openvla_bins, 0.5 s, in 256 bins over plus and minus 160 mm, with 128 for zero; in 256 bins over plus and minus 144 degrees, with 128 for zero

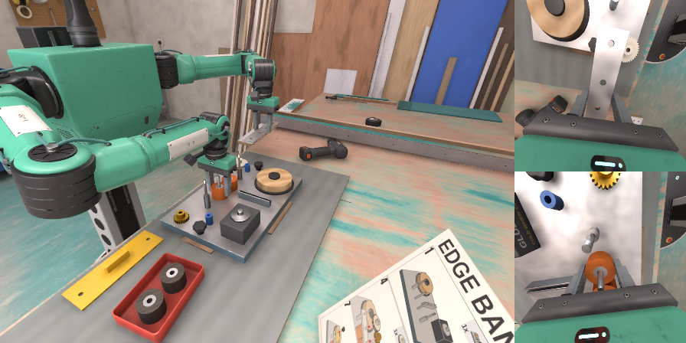R -118 56 790, 1 86 51, -88 -24 42, 51. L 20 -164 959, 0 86 51, -88 -24 41, 43. Base. Camera 1317, -1 -86 -51

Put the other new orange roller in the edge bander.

128 129 129 128 128 128 156 128 128 128 128 128 128 78 128 128 128
